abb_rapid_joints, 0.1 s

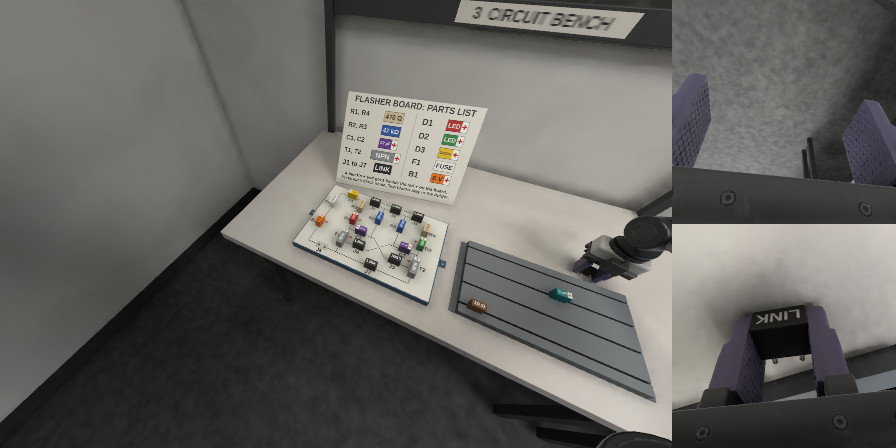R joints 65 110 -94 84 103 -63 -143, 189 -770 -5, 0 0 -100, -92 -39 0, 32. L joints 116 62 -100 85 101 -104 64, 526 452 264, 0 0 -100, 64 -77 0, 94. Torso joints 229. Base. Head -25 52. Camera 228 -32 552, 56 -26 -79, -42 -91 0
T_ROB_R: MoveAbsJ [64.7,110.0,-94.3,83.6,102.7,-63.3,-142.6], vmax, fine, tool0;
T_ROB_R: g_MoveTo 31.9;
T_ROB_L: MoveAbsJ [116.3,61.9,-100.3,85.3,101.1,-103.8,63.5], vmax, fine, tool0;
T_ROB_L: g_MoveTo 94.0;
Set_torso [229.4];
Set_base [0.0,0.0,0.0];
Set_head [-24.9,51.9];

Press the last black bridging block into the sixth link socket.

T_ROB_R: MoveAbsJ [64.6,110.7,-92.9,84.0,102.5,-64.6,-142.5], vmax, fine, tool0;
T_ROB_R: g_MoveTo 0.2;
Set_base [0.1,0.0,0.0];
